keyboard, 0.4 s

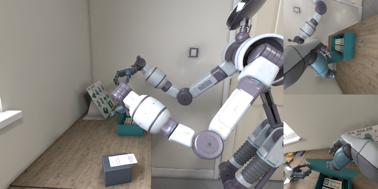R -139 244 1370, -3 57 -82, -100 4 7, 33, tips 21 32 153, 30 85 154, 6 84 155. L -140 378 1096, -58 67 46, -60 3 -80, 60, tips 22 -17 153, 30 -98 155, 6 -98 154. Base. Camera 1333, 0 24 97, 100 -1 0

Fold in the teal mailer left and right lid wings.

R> d1 f12 s16 x11 thumb 0 3 0 index 0 -5 0 middle 0 -7 0 L> x1
